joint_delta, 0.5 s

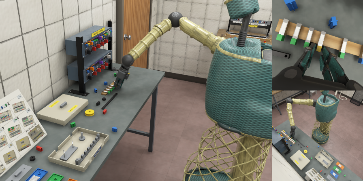R joints 112 24 47 96 -93 -49 72, 851 -83 906, 34 0 -94, 0 -100 0, 25. Torso joints 671. Base. Camera 83 1638 1851, 30 -83 -46, -93 -36 4

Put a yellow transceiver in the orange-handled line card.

R500499499500500500505477 B500500500
